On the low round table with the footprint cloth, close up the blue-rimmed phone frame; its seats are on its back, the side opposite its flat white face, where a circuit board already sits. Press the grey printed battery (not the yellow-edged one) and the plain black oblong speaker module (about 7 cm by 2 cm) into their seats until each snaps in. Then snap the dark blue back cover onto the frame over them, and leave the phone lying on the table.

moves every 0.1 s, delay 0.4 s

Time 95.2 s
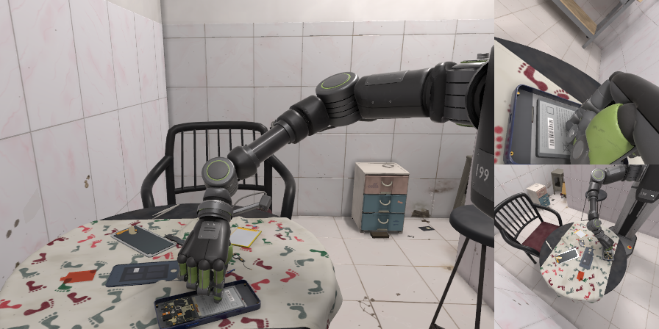C515 R485590381498599485485485402000t522545576i521551609m506550571r488546564l474544558e548513439

R502495501i499504501
R502487500
R501479499
R501476499i500501500
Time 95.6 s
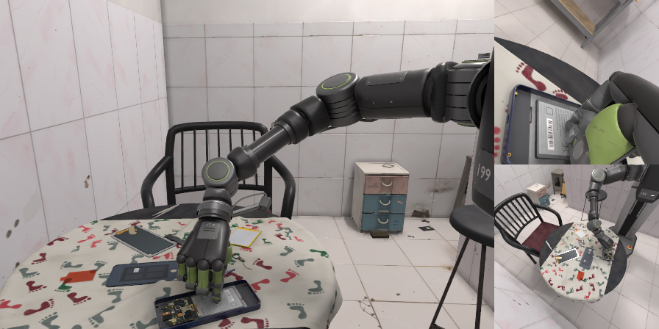C515 R485590381498599485485485402000t522545576i521551609m506550571r488546564l474544558e548513439

R501481500
R500490500i500501500
hold
R500499499
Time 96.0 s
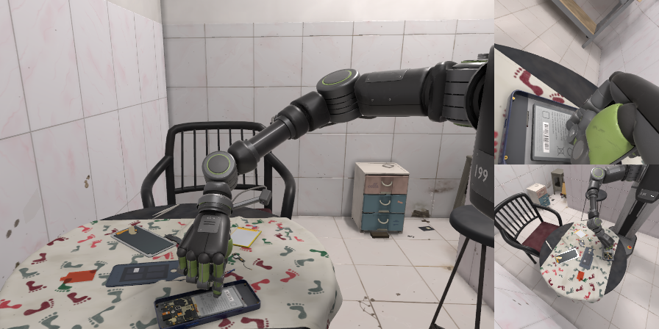C515 R485585381498599486485486402000t522545576i521553610m506550571r488546564l474544558e550510440

hold
R501501499
R500508499
R499516499
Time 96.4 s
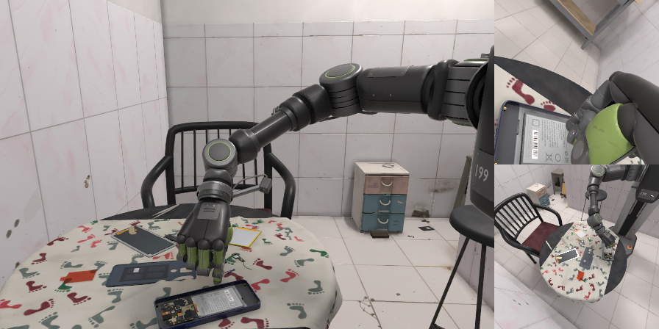C515 R485582381498599486485486402000t522545576i521552610m506550571r488546564l474544558e550509441

R499519499
R500517500
R501512499
R501508500
hold
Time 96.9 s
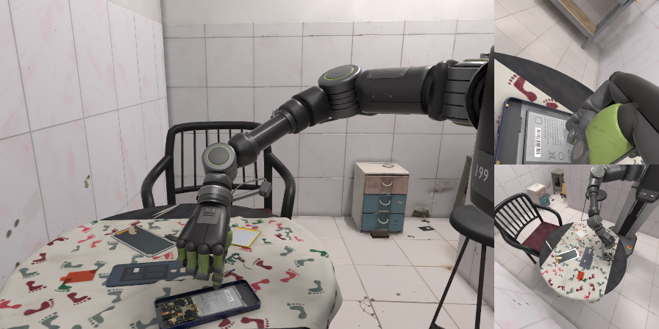C515 R485586381498599486485486402000t522545576i521552610m506550571r488546564l474544558e549511440

R502501500
hold
R503501500
hold
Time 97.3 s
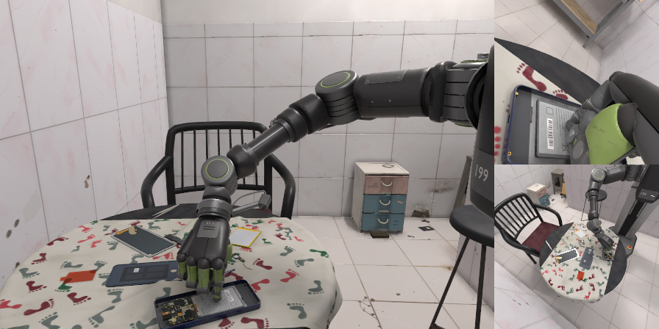C515 R485590381498599486485486402000t522545576i521552610m506550571r488546564l474544558e548513439

Ri499502501
hold
hold
R501501500i500501500
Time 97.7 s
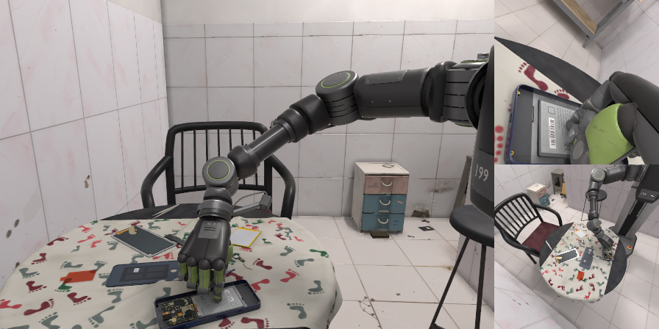C515 R485590381498599486485486402000t522545576i521552610m506550571r488546564l474544558e549512439

hold
R502501500
R503502500i499503501
R504502501i500499500
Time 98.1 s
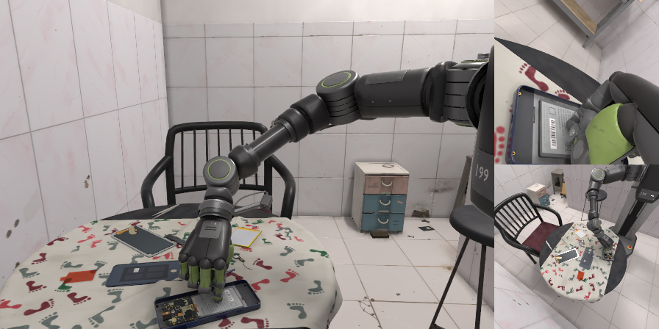C515 R486590382498599486485486402000t522546576i521554610m506550571r488546564l474544558e549512439

Ri500498500
Ri500499500
Ri500498499
Ri500498499
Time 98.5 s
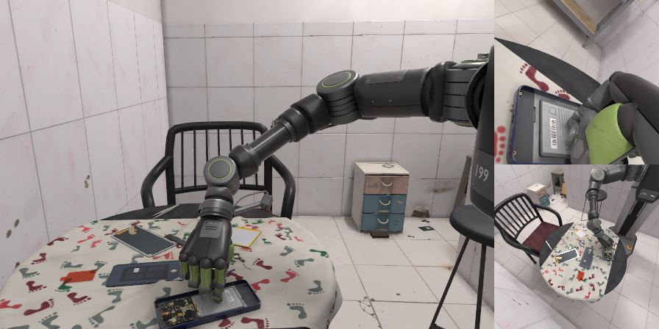C515 R486590382498599486485486402000t523546576i520555611m506550571r488546564l474544558e549512440

hold
R501499500
R500487502500501501500
R498475506500503503500
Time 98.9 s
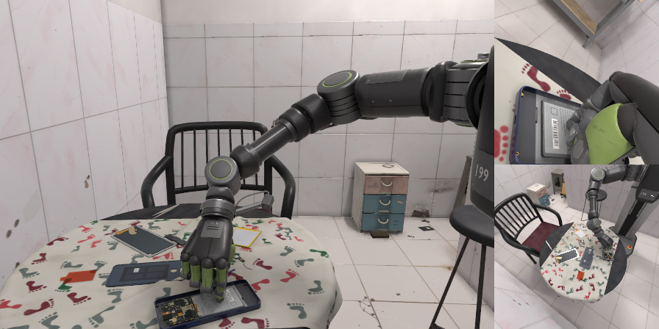C515 R486590382498599486485486402000t522546576i521553610m506550571r488546564l474544558e549512440

R490471520501508508500i500501500e519491515
R483476535501514513500
R477481546501519516500
R476483548500520516500
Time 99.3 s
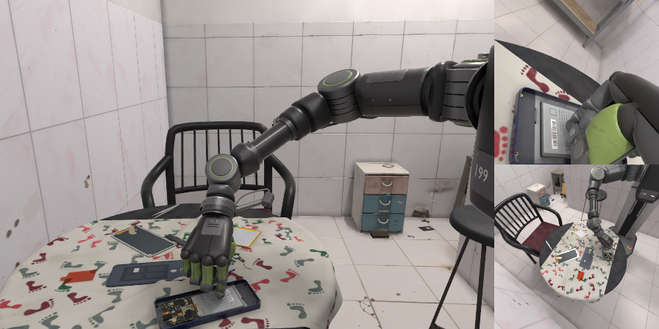C515 R486586383496599486484486402000t522545576i521552609m506550571r488546564l474544558e551510441

R475488547501519513500
R474493548501518510500
R473499548500518505500
R473505549499517501500
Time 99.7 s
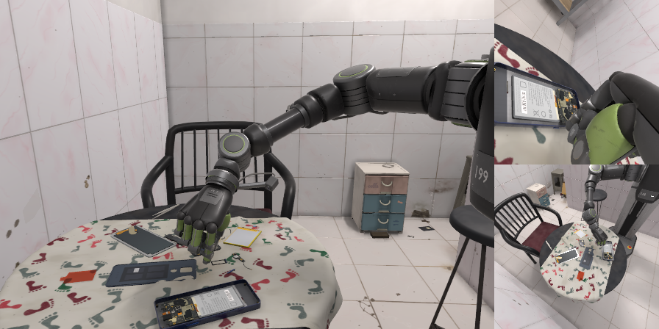C515 R477578399475596490466482408000t522545576i521552609m506550571r488546564l474544558e562509448

R473511547498516496500
R473515547497515493500
R474516546497514492500
R476517542498513492500
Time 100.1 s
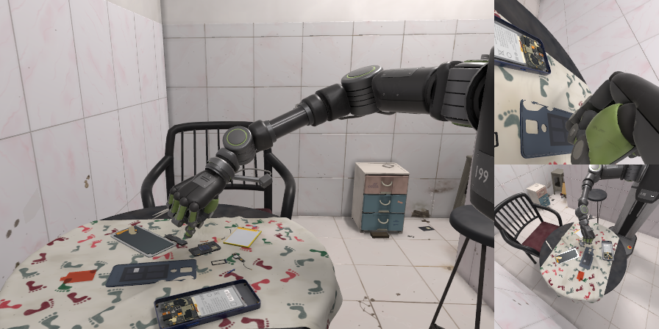C515 R466577418466594497446478419000t522545576i521552609m506550571r488546564l474544558e563510449

R483518528499509494500
R491520513499505497500
R498516503
R501508500
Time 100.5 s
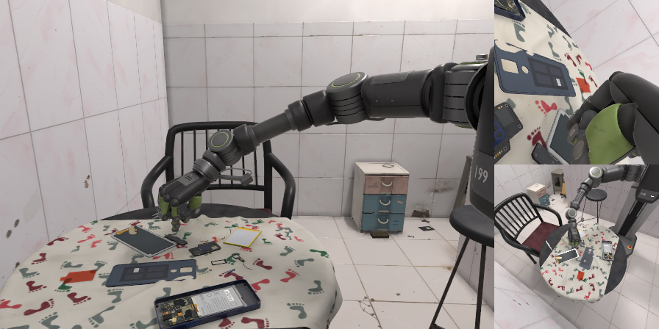C515 R456584436475597499430481431000t522545576i521552609m506550571r488546564l474544558e553515442

hold
hold
hold
R500500499
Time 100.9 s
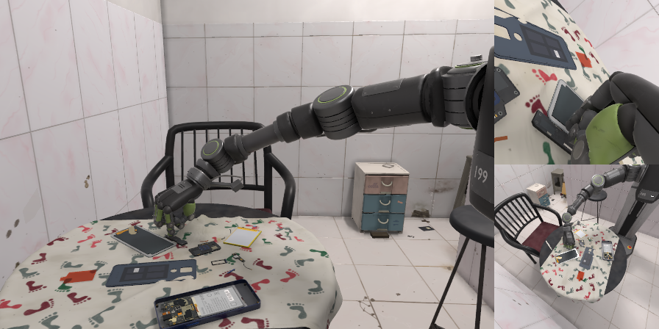C515 R454590440478598499426483435000t522545576i521552609m506550571r488546564l474544558e547520437

R500501498
R501501498500501500500
R503501499500503500500
R505500502500505500500
R505499503500505500500
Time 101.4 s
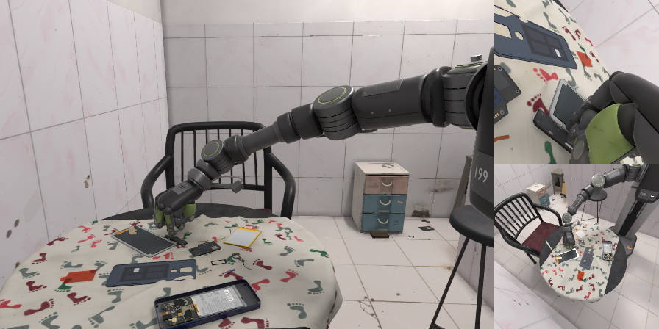C515 R454590440478598499426483435000t522545576i521552609m506550571r488546564l474544558e547520436

R505498502501505500500
R506499501501505500500
R506499501500506500500
R506499502500505500500
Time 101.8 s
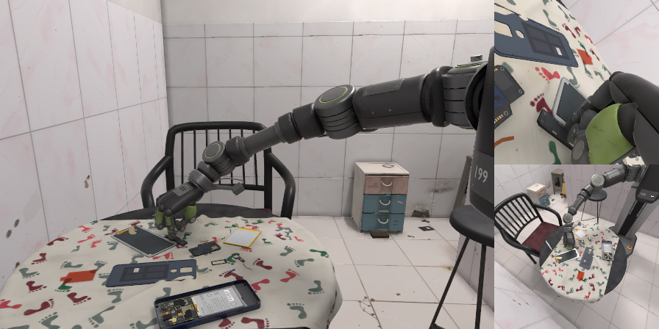C515 R455591440478598500424483438000t522545576i521552609m506550571r488546564l474544558e550519439

R504498501500504500500i500502501
hold
R501499499i500501500
hold
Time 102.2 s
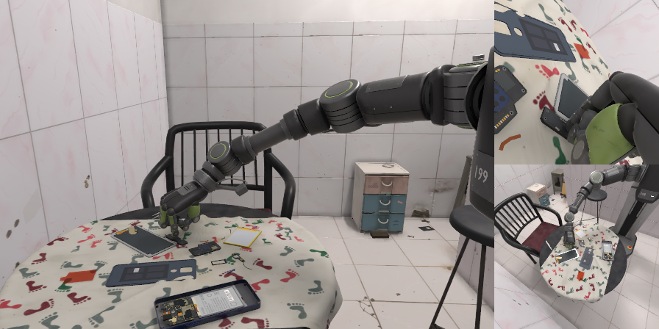C515 R457591441478598502419483444000t522545576i521552609m506550571r488546564l474544558e553516442

hold
Ri499502501
R500497499500499500500i499503501
R500494499501499500500i499502501
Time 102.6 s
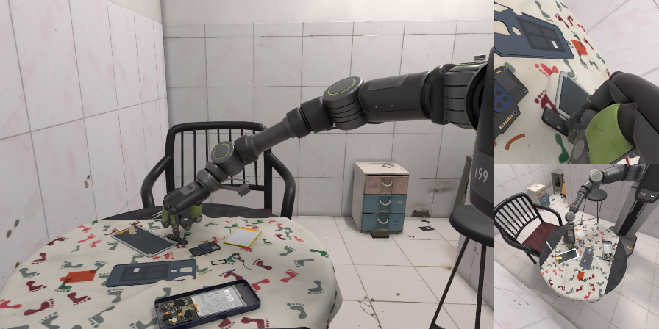C515 R457590441478598502418483446000t523546576i521553610m506550571r488546564l474544558e554516443

R500491499502497498500i500497499
R500492499505495495500i500498499
R500493499507492492500
R499494499508491491500i500499500
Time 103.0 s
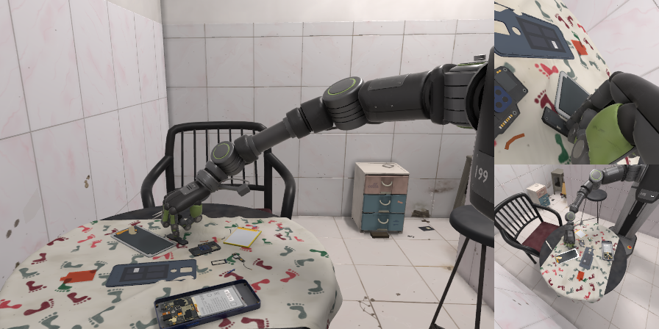C515 R457590441478598502418483445000t523546576i520555611m506550571r488546564l474544558e554515443

R499495499507493493500
R500497499504496496500
hold
hold
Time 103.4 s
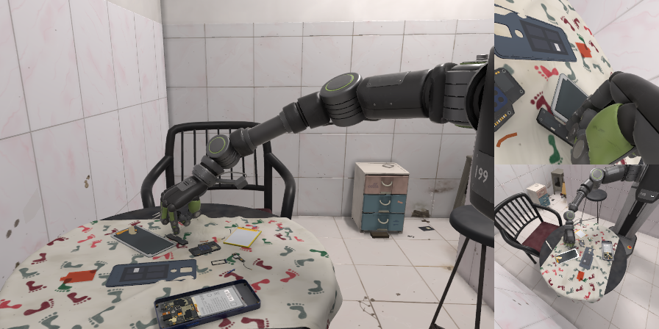C515 R457588441485599508422493438000t523546576i521553610m506550571r488546564l474544558e550513440

hold
Ri500501500
Rt500500507i499507502
Rt498492523i498522503
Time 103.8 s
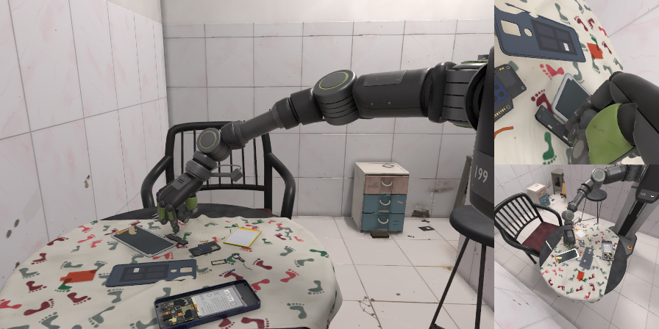C515 R457587442490599512425500434000t523546576i521553610m506550571r488546564l474544558e548512438

R501499499t496475534i497537501
Rt494457531i497539497
Rt495459518i498530496
Rt497471505
Rt499486500
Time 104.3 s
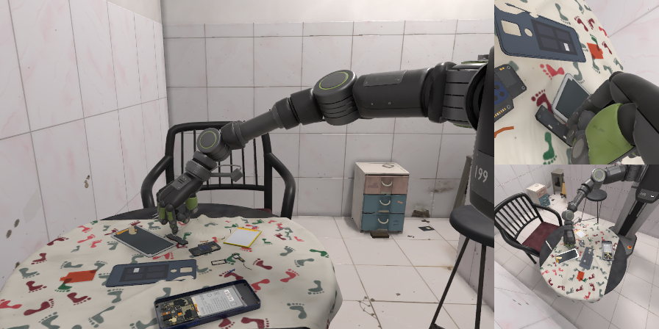C515 R457587441490599512425500434000t522544589i519565613m506550571r488546564l474544558e548512438

Rl501500500
Rt500502500i500497501
Rt501509499i500493502
R501500499t500511494i500489496
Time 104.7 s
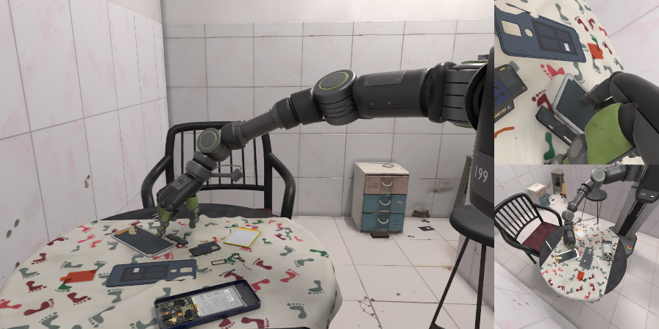C515 R457587441490599512425500434056t516502614i517598610m506550571r488546564l473544558e548512438

R501501499t500509493i500490493
R500501499t501510487i502490487
R500501499t502511487i502492490
Rt502511490i502491494
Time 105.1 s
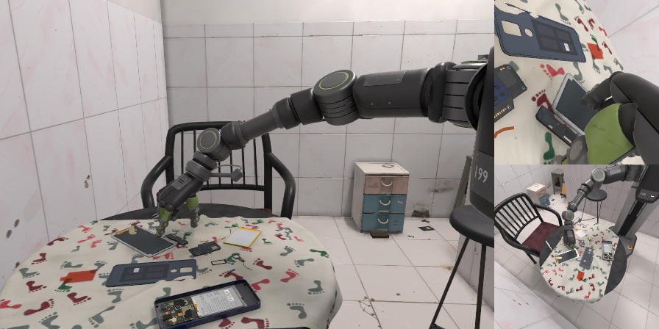C515 R457587441490599512425500434049t517506613i517592611m506550570r488546564l474544558e548512438

R501501499t501510495i502490498
Rt500510498i501495499
R501501499t500503500i501495500
R501501500t500501500i500497500
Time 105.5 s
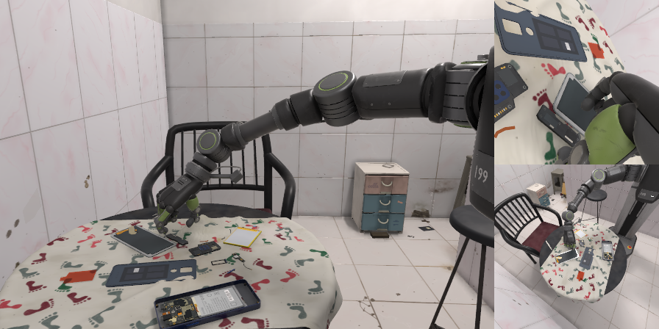C515 R457588441490599512425500434029t518519599i519580598m506550570r488546564l474544558e548513438

R501501500t500499500
Rt500502500
R500500499t500502500
R500501499t501504498i501495498m500500499r500500499l500500499
